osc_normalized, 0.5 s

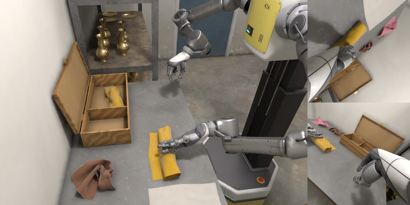R 481 -30 132, 9 19 -98, 97 21 13, 8, tips 16 33 134, 16 68 136, 7 47 80, -11 43 71. L 569 345 145, 84 -4 54, -54 -4 84, 30, tips 30 -105 101, 29 -152 107, 6 -150 123, -19 -155 107. Base. Camera 709 925 742, -9 -78 -61, -99 12 0

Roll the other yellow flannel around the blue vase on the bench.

[0.000, 0.000, 0.000, 0.000, 0.000, 0.000, 0.85, 0.000, 0.000, 0.000, 0.000, 0.000, 0.000, 0.000, 0.000, 0.000, 0.000, 0.000, 0.000, 0.141, 0.003, -0.020, 0.000, 0.000, 0.000, 0.38, 0.000, 0.000, 0.000, 0.000, 0.000, 0.000, 0.000, 0.000, 0.000, 0.000, -0.007, -0.005, 0.000, 0.000, 0.000]
